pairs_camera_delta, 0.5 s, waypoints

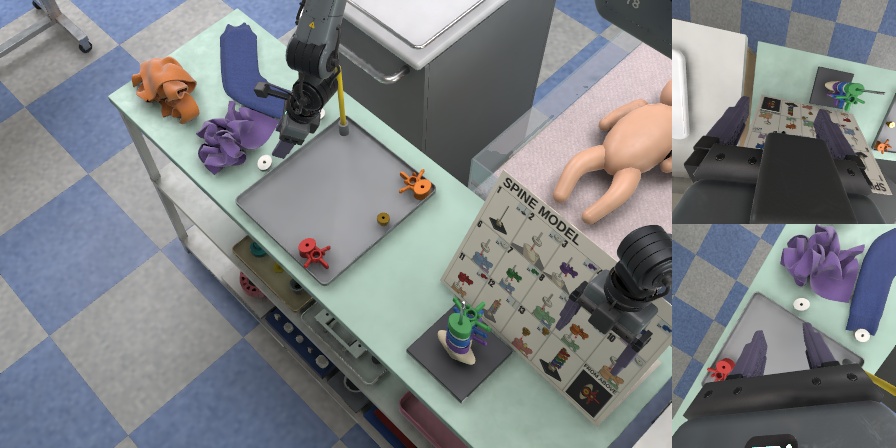R -116 -178 1677, -37 39 84, 9 -89 45, 52. L 397 184 1223, -15 67 73, -68 -60 42, 94. Base. Camera 1504, -7 -52 -85

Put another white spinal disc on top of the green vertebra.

R: position x=-67 y=-50 z=+38 rotation rx=-0.9 ry=+0.3 rz=+8.2 | L: position x=+0 y=+0 z=+0 | base forward=+0 left=+0 turn_left=+0.0
